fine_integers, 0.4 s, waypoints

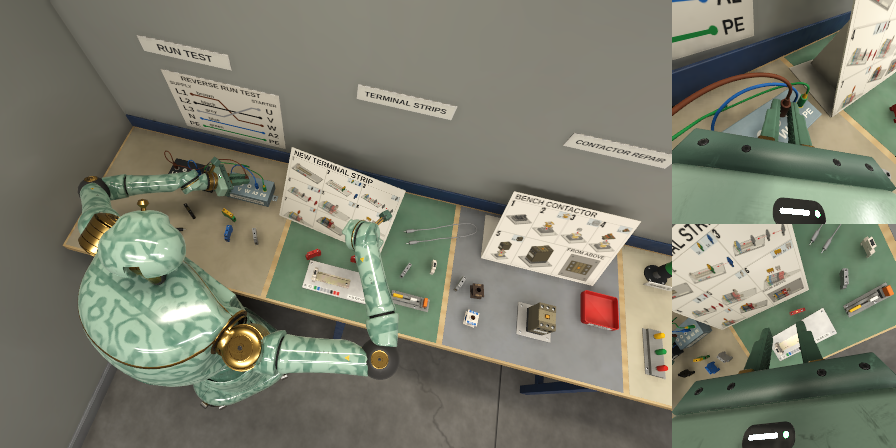R 489 -293 314, 36 13 -93, 3 -99 -13, 34. L 507 227 115, 75 -42 -50, -49 -87 0, 12. Base. Camera 44 -457 1415, 36 21 -91, 58 -82 4
48939,-29264,31369,-29588,-119,-5478,3396,50714,22733,11481,24448,-6432,14047,1199,0,0,0

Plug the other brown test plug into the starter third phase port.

48917,-29271,31369,-29588,-119,-5474,3396,50826,22866,10475,24459,-6429,14028,4,7,-3,-1
